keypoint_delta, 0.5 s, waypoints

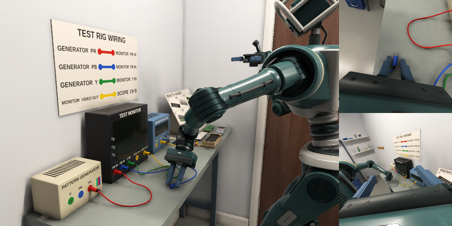R 381 -39 1290, -83 7 -56, -56 0 83, 110. L 16 411 799, -31 77 -56, -88 0 48, 26. Base. Camera 427, 0 19 98, 100 -1 0

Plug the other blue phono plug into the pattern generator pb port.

R500500500 L500500500523500488478500513 B500500500
